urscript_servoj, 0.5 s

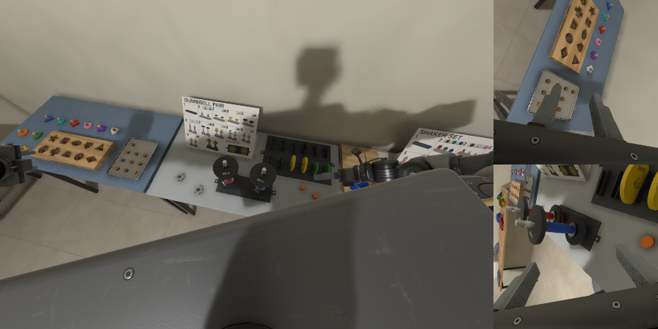R joints 57 85 -123 110 7 21 -81, 310 -384 232, 36 72 -60, 23 -69 -69, 106. L joints 79 83 -92 106 -41 -34 1, 538 609 393, 65 28 -71, 76 -25 60, 40. Torso joints 930. Base. Head -14 62. Camera 113 -15 860, 46 -11 -88, -24 -97 0
servoj([0.9922, 1.4811, -2.1434, 1.9277, 0.1282, 0.3654, -1.4159]) # right
rq_move(10) # right
servoj([1.3768, 1.4567, -1.6032, 1.8507, -0.7220, -0.5975, 0.0103]) # left
rq_move(162) # left
set_torso([0.930])
set_base([0.000, 0.000, 0.0000])
set_head([-0.2412, 1.0803])

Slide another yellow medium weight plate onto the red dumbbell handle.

servoj([1.2074, 1.5171, -1.9554, 1.9748, -0.4285, 0.1527, -1.5677]) # right
servoj([1.3771, 1.4549, -1.6031, 1.8480, -0.7228, -0.5962, 0.0101]) # left
set_base([0.000, 0.000, -0.0003])
